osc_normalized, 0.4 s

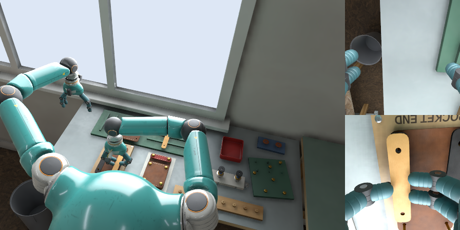R 361 136 41, 0 0 -100, 1 100 0, 16, tips 0 -19 129, 12 14 131, -12 14 131. L 570 409 110, 1 1 -100, -1 -100 -1, 108, tips 0 64 145, 12 -62 147, -12 -62 147. Base. Camera -372 -207 1158, 69 12 -71, 23 -97 7

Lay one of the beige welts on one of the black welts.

[-0.001, 0.002, -0.025, 0.040, -0.004, 0.000, 0.98, 0.000, 0.000, 0.000, 0.000, 0.000, 0.000, 0.000, 0.000, 0.000, 0.000, 0.000, 0.000, 0.000, 0.000, 0.000, -0.72, 0.000, 0.000, 0.000, 0.000, 0.000, 0.000, 0.000, 0.000, 0.000, 0.000, 0.000, 0.000]
